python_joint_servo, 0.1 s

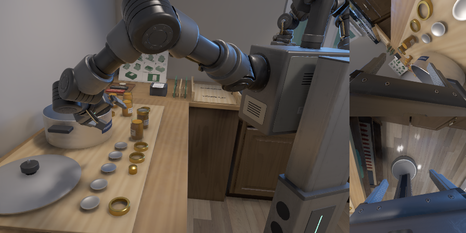R joints 140 28 -97 131 -71 43 -162, 352 -160 336, 0 0 -100, 0 -100 0, 110. L joints 48 128 -103 97 16 63 112, 196 651 197, 66 -52 -54, 15 80 -59, 110. Torso joints 746. Base. Camera -580 683 508, 87 -31 -37, -31 -95 7
right.servo_j([2.436, 0.483, -1.695, 2.288, -1.234, 0.755, -2.822])
right.gripper.move(0.110)
left.servo_j([0.831, 2.239, -1.792, 1.696, 0.274, 1.094, 1.949])
left.gripper.move(0.110)
torso.move(0.746)
base.move(0.000, 0.000, 0.000)

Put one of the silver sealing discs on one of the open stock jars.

right.servo_j([2.434, 0.482, -1.696, 2.288, -1.234, 0.752, -2.822])
left.servo_j([0.656, 2.302, -1.811, 1.700, 0.337, 1.057, 2.036])
base.move(0.000, 0.000, 0.001)
